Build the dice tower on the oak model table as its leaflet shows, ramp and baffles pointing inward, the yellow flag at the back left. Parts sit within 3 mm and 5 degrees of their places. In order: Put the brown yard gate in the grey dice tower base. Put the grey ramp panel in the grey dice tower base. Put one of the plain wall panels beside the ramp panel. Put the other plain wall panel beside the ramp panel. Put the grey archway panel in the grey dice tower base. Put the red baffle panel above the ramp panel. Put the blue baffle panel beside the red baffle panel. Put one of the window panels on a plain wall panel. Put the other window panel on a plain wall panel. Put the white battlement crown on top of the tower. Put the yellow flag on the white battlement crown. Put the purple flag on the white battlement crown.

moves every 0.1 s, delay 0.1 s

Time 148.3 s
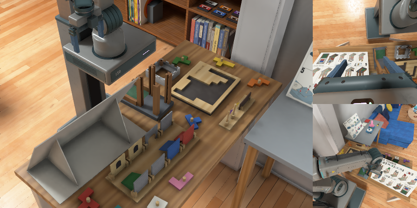C544 R442689523500600500562500579110e427617608

hold
R500497500
R500491500e500491500
R500482500e500482500
R500475500e500476500
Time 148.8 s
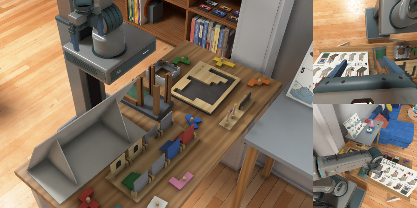C544 R442686523500600500562500579110e427616609

R500473500e500477500
R500474500e500478500
R500477500e500478500
R500480500e500478500
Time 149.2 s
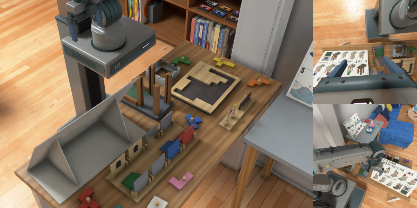C544 R442676523500600500562500579110e427607609

R500485500e501477499
hold
hold
R500500500
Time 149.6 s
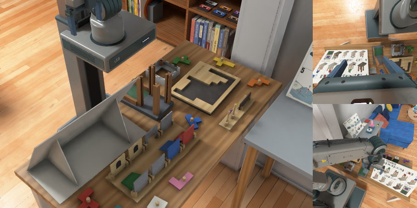C544 R442671523500600500562500579110e427599608

hold
hold
hold
B497500494
B490500479
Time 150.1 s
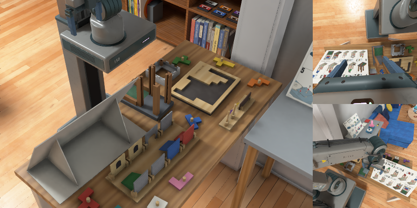C544 R442671523500600500562500579110e427599608

B481501460
R498500501 B476501449
R498500501 B477501453
B485500471
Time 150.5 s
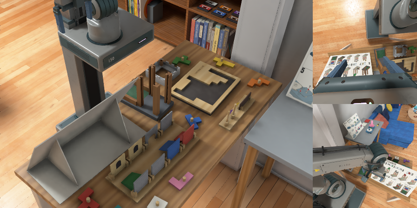C544 R429671526499600500569500573110e423599613

hold
R502500499
hold
hold
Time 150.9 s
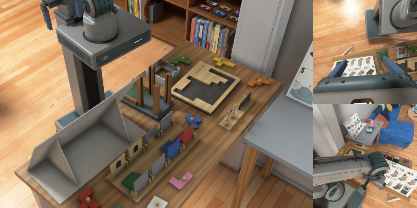C544 R422671529500600500572500569110e420599616

hold
hold
hold
hold
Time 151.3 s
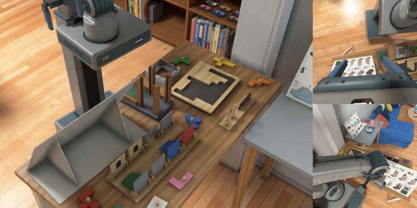C544 R423671529500600500572500569110e420599616

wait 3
R513506499498500498460
R528512499497499497460
R543518499495499495460
R551521498494499494460
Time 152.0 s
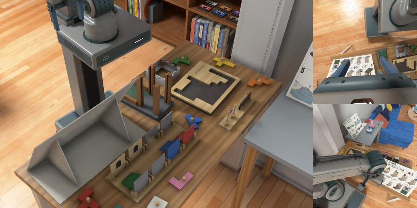C544 R427673529502600498572500570077e420599617

R554523498494499494460
R556524498494498494460
R555523498494498493460
R553522498494498493465
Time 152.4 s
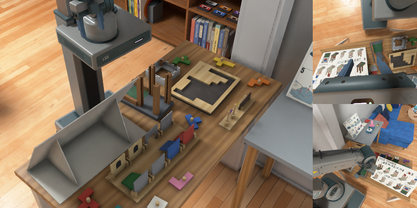C544 R448682528509599491570500571059e420599616

R544518498495499494500
R534514498496499495500
R518507499497500497500
R507503500
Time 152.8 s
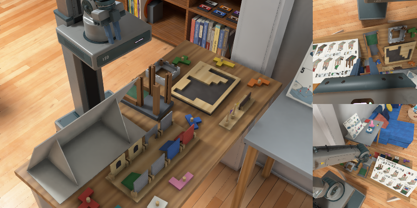C544 R466690528517597484569500572024e424598611

hold
hold
hold
hold
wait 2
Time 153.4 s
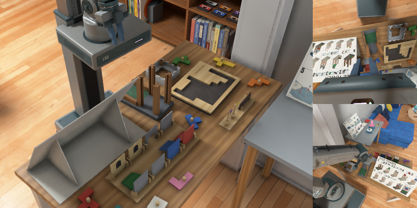C544 R468690528518597483569500572024e424598611

hold
R513505500501504501500
R528512499501509501500
R544519499502514502500
R550522499502516502500
R553523499502517501500
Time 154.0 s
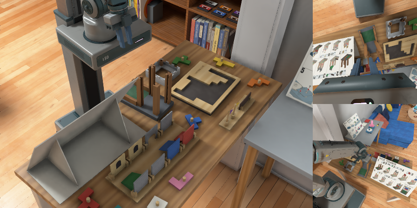C544 R477694528514597483577500564024e431597606

R554524499502517501500
R555523500503518501500
R555523500503518501500
R554524500503518500500
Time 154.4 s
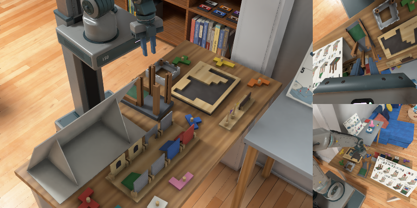C544 R499704527508598483590501544024e448598595

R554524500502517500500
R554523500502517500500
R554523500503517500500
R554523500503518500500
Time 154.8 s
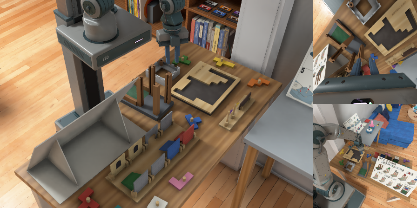C544 R520713527503599485598501521024e468603585

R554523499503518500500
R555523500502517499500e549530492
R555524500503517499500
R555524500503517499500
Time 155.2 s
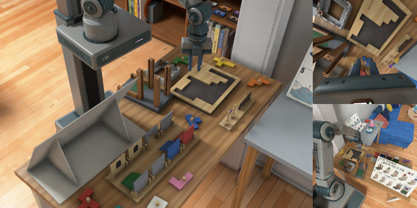C544 R542723527499599489600501496024e488614580

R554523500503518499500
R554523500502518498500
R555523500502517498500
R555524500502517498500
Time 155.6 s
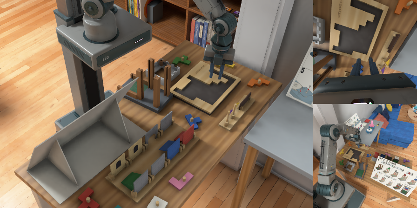C544 R564732528498600494596501472024e505629577

R555524500503517498500
R555523500503517498500
R553523500502516498500
R541523500501513498500
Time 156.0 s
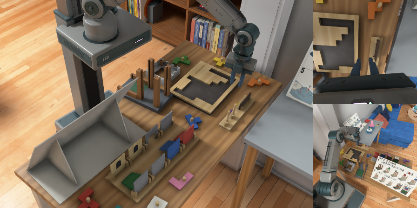C544 R586742528498600498587501450024e519650573

R526521500501508498500
R512513499
R504505499500501499500
hold
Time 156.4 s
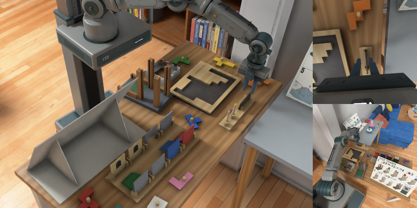C544 R598750528499600500579501439024e525668570

hold
hold
hold
hold
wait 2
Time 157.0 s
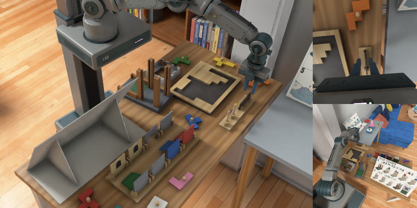C544 R598750528500600500579500439024e525668570

R500508498500501500500
R500515497
R500519497501501500500
R500514498
R499508499
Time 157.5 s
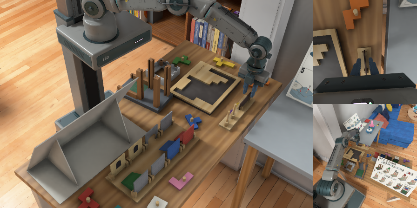C544 R598754527500600500579500438024e525671569

hold
hold
hold
R500500500500500500476
hold
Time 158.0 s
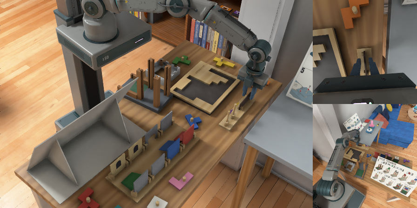C544 R598757527500600501578500438024e525673569

hold
hold
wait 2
R500490500
R500478500
